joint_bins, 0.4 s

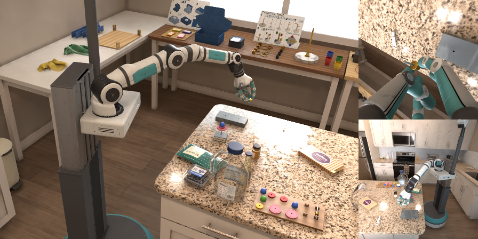R joints -42 69 39 -25 54 -70, 733 490 181, 47 -3 -88, -48 83 -29, 40, tips 0 28 99, 14 -7 149, 18 25 147, -15 20 147, -14 -6 150. Torso joints 845. Base. Camera 585 -1478 1204, -11 84 -52, 99 15 4

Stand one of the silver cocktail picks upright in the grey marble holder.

98 118 171 53 145 148 64 128 128 128 128 128 128 128 128 128 128 128 128 128 128 128 128 128 128 128
